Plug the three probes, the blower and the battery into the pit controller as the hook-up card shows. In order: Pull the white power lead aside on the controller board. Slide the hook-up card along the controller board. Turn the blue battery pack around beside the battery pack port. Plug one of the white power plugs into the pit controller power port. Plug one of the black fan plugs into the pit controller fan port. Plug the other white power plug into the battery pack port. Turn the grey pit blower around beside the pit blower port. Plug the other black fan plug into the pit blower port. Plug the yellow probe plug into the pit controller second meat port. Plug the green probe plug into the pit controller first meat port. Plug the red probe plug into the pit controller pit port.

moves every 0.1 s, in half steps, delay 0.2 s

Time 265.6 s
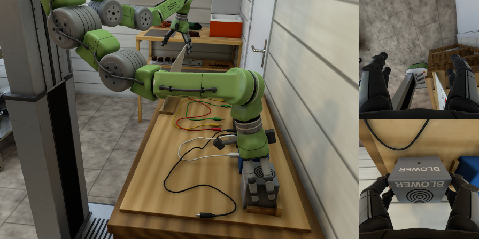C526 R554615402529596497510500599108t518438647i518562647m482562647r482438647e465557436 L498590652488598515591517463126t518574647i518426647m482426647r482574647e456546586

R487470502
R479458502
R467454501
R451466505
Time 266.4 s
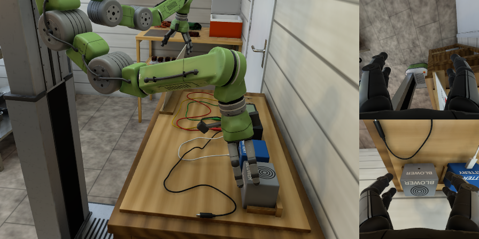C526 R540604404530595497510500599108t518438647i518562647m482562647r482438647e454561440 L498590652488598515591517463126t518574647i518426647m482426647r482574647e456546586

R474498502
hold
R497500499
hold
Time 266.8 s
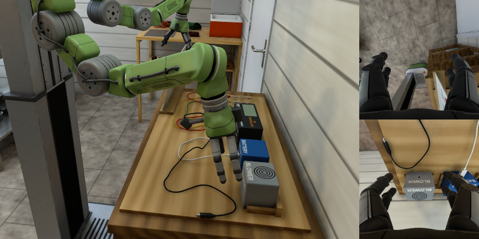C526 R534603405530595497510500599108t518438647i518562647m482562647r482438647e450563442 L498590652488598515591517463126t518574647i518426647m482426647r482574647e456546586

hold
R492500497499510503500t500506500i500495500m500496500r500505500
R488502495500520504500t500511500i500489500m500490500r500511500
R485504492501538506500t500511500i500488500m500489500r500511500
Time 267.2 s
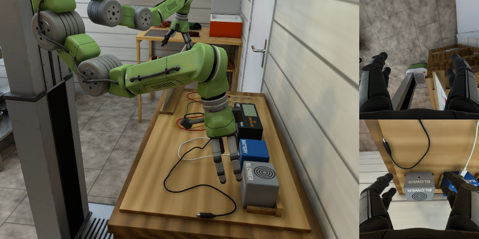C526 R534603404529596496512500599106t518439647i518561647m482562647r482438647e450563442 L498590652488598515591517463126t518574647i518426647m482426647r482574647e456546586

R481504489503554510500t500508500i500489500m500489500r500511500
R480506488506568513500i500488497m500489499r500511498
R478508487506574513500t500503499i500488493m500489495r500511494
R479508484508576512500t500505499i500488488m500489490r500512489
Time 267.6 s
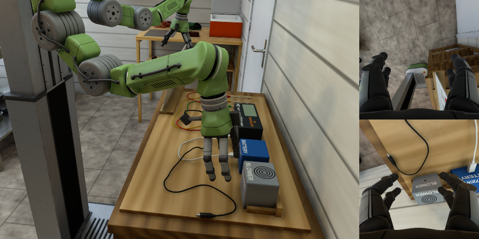C526 R530604402520598490546500589081t518451647i518547646m482548647r482452646e451562442 L498590652488598515591517463126t518574647i518426647m482426647r482574647e456546586

R478508482510576511500t500507497i500488487m500487485r500513486
R478512479512576510500t500509493i500489490m500489488r500511489
R480522479513574509500t500509490i500489495m500489493r500511494
R482530478514574506500t500511487i500491498m500490498r500510498
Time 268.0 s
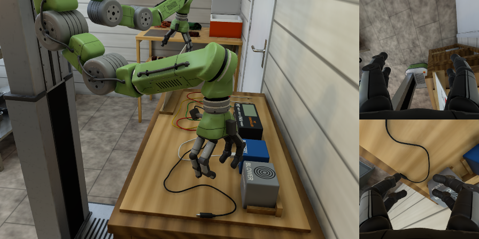C526 R526606399506599490586500552056t518458644i518531632m482532633r482469632e455561440 L498590652488598515591517463126t518574647i518426647m482426647r482574647e456546586

R482536478515576504500t500510491i500489500m500489500r500512500
R482540478513572500500t500508495i500495500m500493500r500505500
R485536479511564499500t500506498i500495500m500495500r500505500
R487526484509546500500t500507499i500497500m500496500r500503500
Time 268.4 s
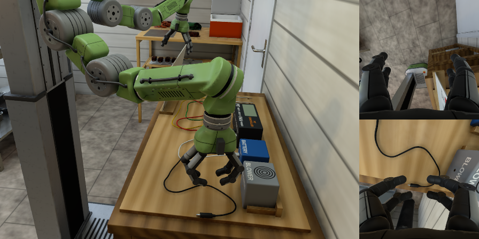C526 R522614395500600499600500501032t518471632i518520631m482521631r482480631e457561435 L498590652488598515591517463126t518574647i518426647m482426647r482574647e456546586

R492516488506530499500t500506500i500497500
Rt500505500r500502500
Rt500505500
Rt500505500
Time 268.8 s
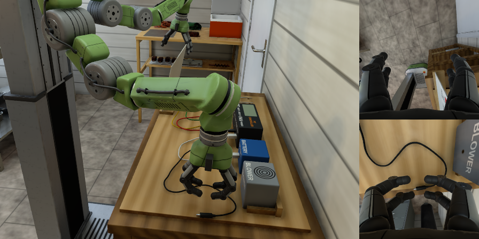C526 R521618392500600504597501477022t518478631i518517631m482517631r482483631e457562433 L498590652488598515591517463126t518574647i518426647m482426647r482574647e456546586

Rt500502498i500496498m500496498r500504498
Rt500502500i500499500m500499500r500501500
R497500499r500499500
Ri500502501r500498501
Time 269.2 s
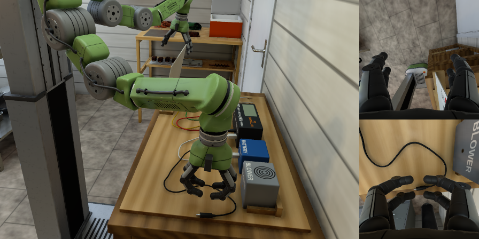C526 R521618392500600504597501477016t518483631i518515630m482515631r482485630e457562433 L498590652488598515591517463126t518574647i518426647m482426647r482574647e456546586

Rm500501500
Ri500501500
R497498499500492500500
R496498500500480500500
R493498499500462500500
R488500499500442500500
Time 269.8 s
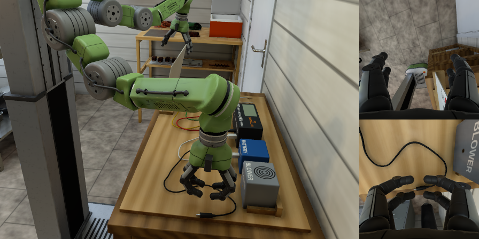C526 R521618392500600504598501481017t518483631i518516631m482516631r482484631e456561433 L498590652488598515591517463126t518574647i518426647m482426647r482574647e456546586

R487500496502422499500
R484500495502406499500
R486498489500394500500
R485498488500390500500
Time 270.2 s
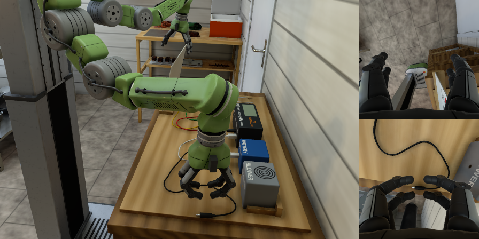C526 R519618392499600504597500526017t518483631i518516631m482516631r482484631e456561433 L498590652488598515591517463126t518574647i518426647m482426647r482574647e456546586

R488498486500390500500
R491498482500390500500
R493500481500388500500
R495500480500388500500
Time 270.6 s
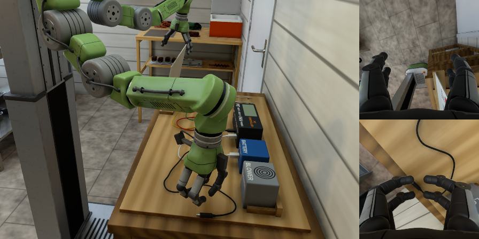C526 R516618389497600502551500586017t518483631i518516631m482516631r482484631e455559432 L498590652488598515591517463126t518574647i518426647m482426647r482574647e456546586

R501498479500388500500e505482493
R504498480500390500500
R507498483500390500500
R508500485500388500500
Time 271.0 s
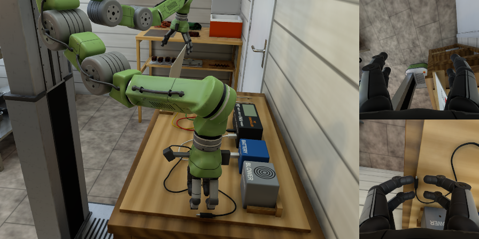C526 R516618385496600499474500596017t518483631i518516631m482516631r482484631e456556431 L498590652488598515591517463126t518574647i518426647m482426647r482574647e456545586

R512498485502388499500
R513498487502390499500
R515498490500390500500
R515498495499388498500
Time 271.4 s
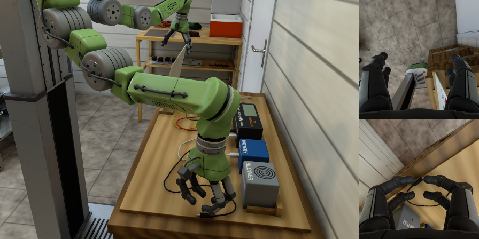C526 R519618382498600497413499549017t518483631i518516631m482516631r482484631e458553429 L498590652488598515591517463126t518574647i518426647m482426647r482574647e456545586

R517498498499388498500
R516498501500390500500
R515498504500390500500
R513500507502390499500
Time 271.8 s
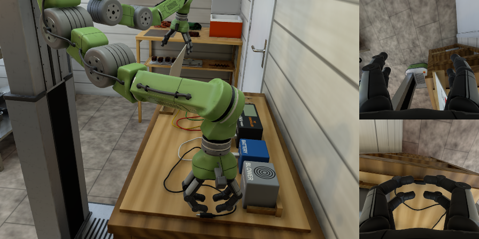C526 R523618381501600496404500473017t518483631i518516631m482516631r482484631e460550428 L498590652488598515591517463126t518574647i518426647m482426647r482574647e456545586

R509498509502392499500
R507498510500396500500
R503500510500410500500
R502498508500428500500
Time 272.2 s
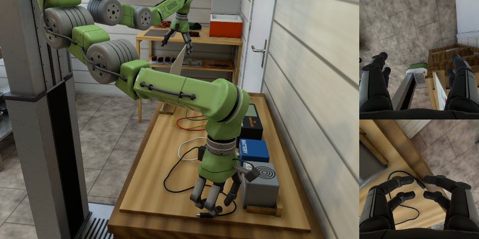C526 R525618382503600498451500413017t518483631i518516631m482516631r482484631e461548428 L498590652488598515591517463126t518574647i518426647m482426647r482574647e456545586

R501498506500450500500
R500498504500470500500
R496500502502486499500
Re500492500 Le503502501
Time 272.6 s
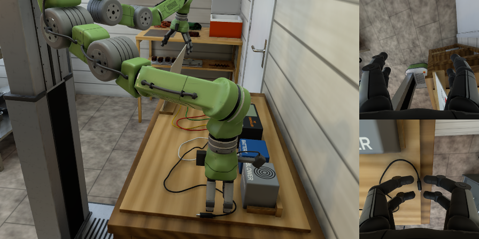C526 R526618384503600499495499400017t518483631i518516631m482516631r482484631e461547428 L498590652488598515591517463126t518574647i518426647m482426647r482574647e456545586

hold
hold
hold
hold
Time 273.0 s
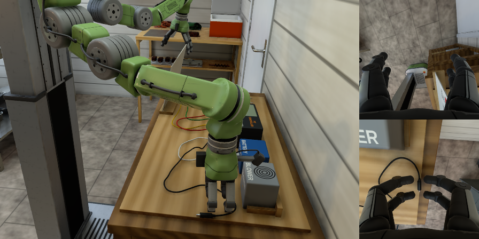C526 R526618384503600500499500400017t518483631i518516631m482516631r482484631e461546428 L498590652488598515591517463126t518574647i518426647m482426647r482574647e456546586

R500508500
R500520500
R498532501499500498500
R497536499
R496534500
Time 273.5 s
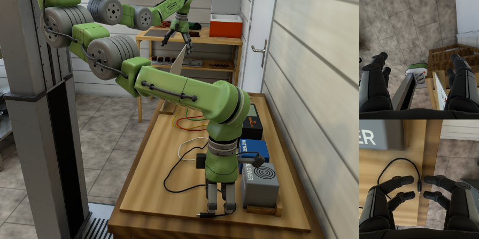C526 R526621384503600500498500400017t518483631i518516631m482516631r482484631e462547428 L498590652488598515591517463126t518574647i518426647m482426647r482574647e456546586

R497528499
R498524501
R498518501
hold
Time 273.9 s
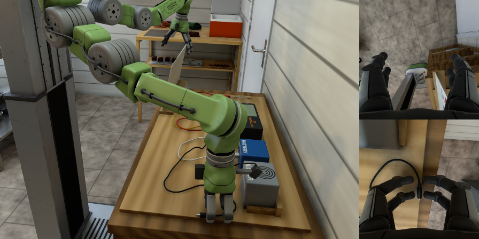C526 R526628384504600500498500400017t518483631i518516631m482516631r482484631e462549428 L498590652488598515591517463126t518574647i518426647m482426647r482574647e456546586

R497502499
hold
hold
hold
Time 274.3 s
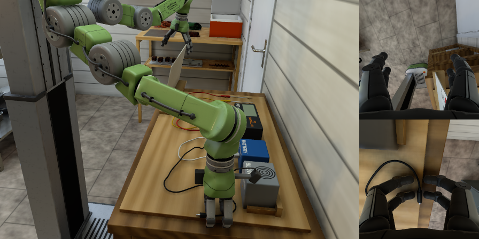C526 R526630384504600500498500400017t518483631i518516631m482516631r482484631e462549428 L498590652488598515591517463126t518574647i518426647m482426647r482574647e456546586

R498498501t500502500i500499500m500499500r500501500
Rt500506500i500495500m500495500r500505500
hold
Rt500504500i500495500m500495500r500505500
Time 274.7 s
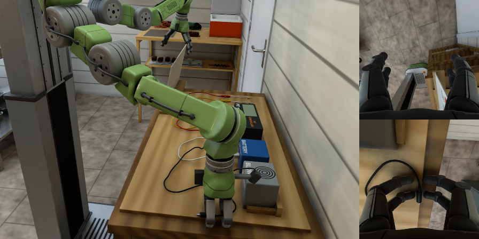C526 R526630384504600500498500400013t518486631i518515631m482515631r482485631e462549428 L498590652488598515591517463126t518574647i518426647m482426647r482574647e456546586

Rt500504500i500495500m500495500r500505500
Ri500495500m500500499r500500499
Rt500504499i500495500m500500499r500500499
Rt500504499i500495500
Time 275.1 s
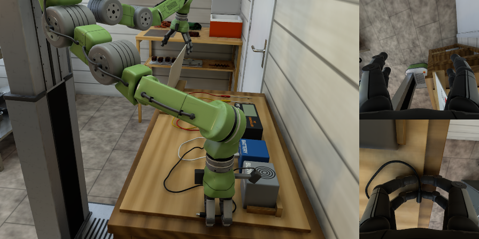C526 R526629384504600500498500400002t518491631i518509631m482512632r482488632e462549428 L498590652488598515591517463126t518574647i518426647m482426647r482574647e456546586

Rt500505500i500494500
Rt500505499i500494499
Rt500502498i500496498m500497499r500503499
Rt500508493i500487491m500488494r500512494
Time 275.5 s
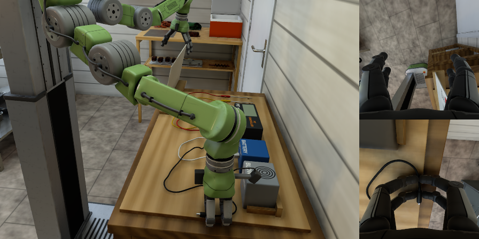C526 R526629384504600500498500400000t518493633i518507633m482513631r482487631e462549428 L498590652488598515591517463126t518574647i518426647m482426647r482574647e456546586

Rt500513489i500480485m500481488r500519488
Rt500515488i500478483m500479486r500521486
Rt500514490
Ri500481486
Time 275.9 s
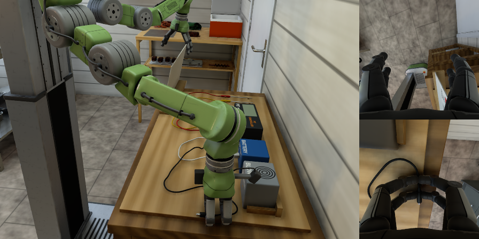C526 R526630384504600500498500400000t518495630i518504630m482510629r482489630e462549428 L498590652488598515591517463126t518574647i518426647m482426647r482574647e456546586

hold
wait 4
R497490499
R497480499
R497470499500506500500
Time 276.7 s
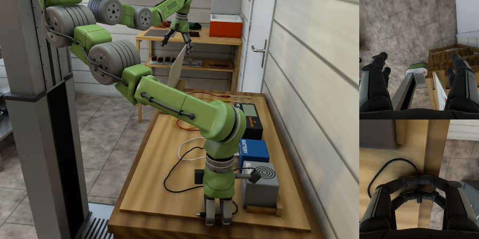C526 R526629384504600500498500400000t518495630i518504630m482510629r482489630e462549428 L498590652488598515591517463126t518574647i518426647m482426647r482574647e456546586

R498466501500512500500
R496472502500528500500
R495484503498546501500
R489494505499562503500
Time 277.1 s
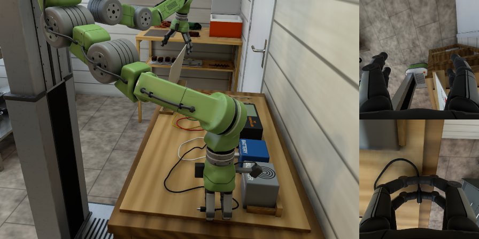C526 R526623384504600499492500400000t518495630i518504630m482510629r482489630e461549429 L498590652488598515591517463126t518574647i518426647m482426647r482574647e456546586

R490496507501572502500
R488496508501576502500
R485496510501576502500
R483496511501576502500
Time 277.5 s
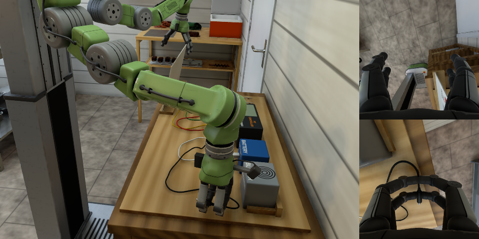C526 R525622385502600498449499414000t518495630i518504630m482510629r482489630e460550430 L498590652488598515591517463126t518574647i518426647m482426647r482574647e456546586

R483494511501576502500
R481494512502576499500
R482496513502576499500
R480496514503576501500
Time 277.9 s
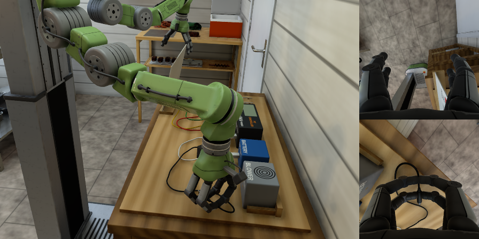C526 R522621387500600498412499452000t518495630i518504630m482510629r482489630e457553432 L498590652488598515591517463126t518574647i518426647m482426647r482574647e456546586

R481494516501578502500
R482496518500578500500
R486496521500576500500
R490498521500576500500
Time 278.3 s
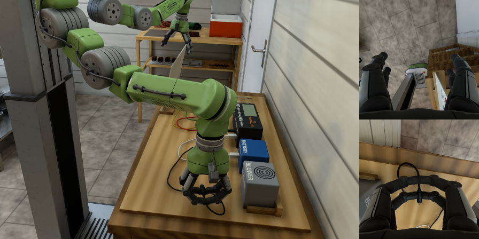C526 R518621391499600499400499506000t518495630i518504630m482510629r482489630e454556435 L498590652488598515591517463126t518574647i518426647m482426647r482574647e456546586

R496498520498576501500
R502500521497576504500
R507502523497576504500
R511502526497576504500
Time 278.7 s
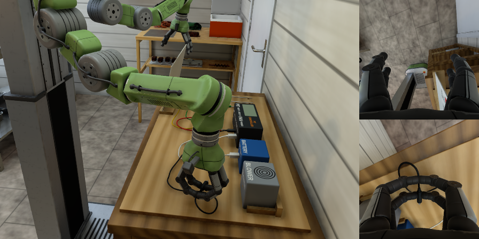C526 R517620395499600499417500556000t518495630i518504630m482510629r482489630e453558437 L498590652488598515591517463126t518574647i518426647m482426647r482574647e456546586

R513500527497576504500
R515498526497576504500
R515502526498576505500
R514502524500570504500
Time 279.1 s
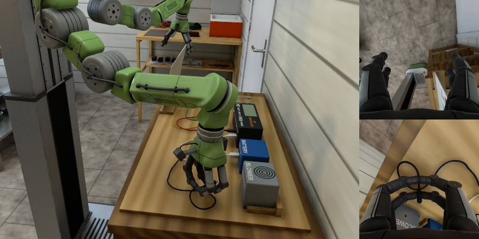C526 R519621400495600498459499591000t518495630i518504630m482510629r482489630e455559438 L498590652488598515591517463126t518574647i518426647m482426647r482574647e456546586

R513500521500560504500
R518500513501542502500
R527502504500524500500
R529504499500510500500
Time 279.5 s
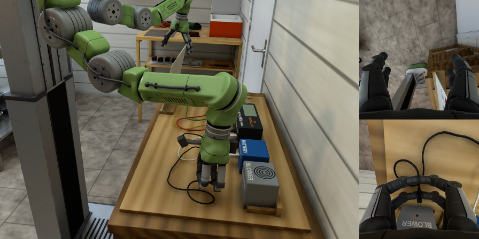C526 R523621405491600501504499600000t518495630i518504630m482510629r482489630e459558438 L498590652488598515591517463126t518574647i518426647m482426647r482574647e456546586

R526504498
R517502498
hold
R499498498
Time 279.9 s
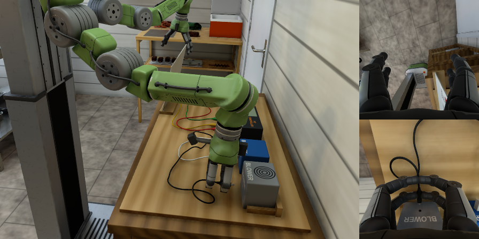C526 R529622405491600502511499599000t518495630i518504630m482510629r482489630e465555437 L498590652488598515591517463126t518574647i518426647m482426647r482574647e456546586

hold
hold
hold
R505500497498500496500
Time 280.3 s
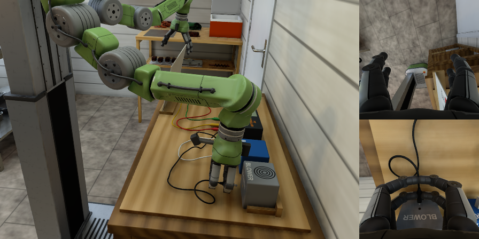C526 R529622405491600502511499599000t518495630i518504630m482510629r482489630e465555437 L498590652488598515591517463126t518574647i518426647m482426647r482574647e456546586

R513502496499498494500
R514502497499498494500
R512500496498498496500
R513500498
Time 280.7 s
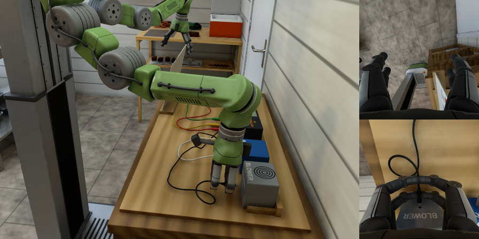C526 R531622405494600501510500599000t518495630i518504630m482510629r482489630e465555437 L498590652488598515591517463126t518574647i518426647m482426647r482574647e456546586

R513498498
R511498499
R510498497
hold
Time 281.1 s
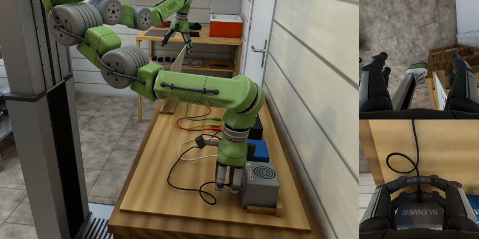C526 R534622405494600500510500600000t518495630i518504630m482510629r482490630e467554436 L498590652488598515591517463126t518574647i518426647m482426647r482574647e456546586

hold
hold
hold
hold
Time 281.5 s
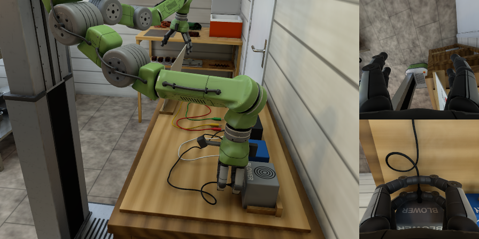C526 R534623404494600500510500600000t518495630i518504630m482510629r482490630e468554436 L498590652488598515591517463126t518574647i518426647m482426647r482574647e456546586

R505498497
R507498496
R510496497
R510496497
hold
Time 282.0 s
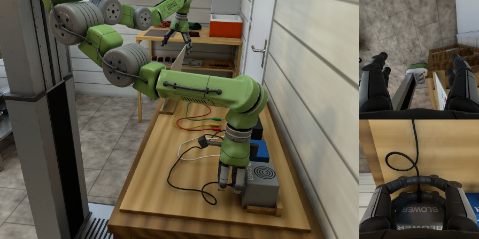C526 R535623404494600500510500600000t518495630i518504630m482510629r482490630e469553436 L498590652488598515591517463126t518574647i518426647m482426647r482574647e456546586

R509496496
hold
hold
hold
R511496495
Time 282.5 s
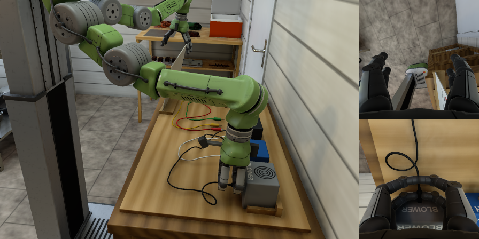C526 R535623405494600500510500600000t518495630i518504630m482510629r482490630e469553436 L498590652488598515591516463126t518574647i518426647m482426647r482574647e456546586

hold
hold
R513496496
hold
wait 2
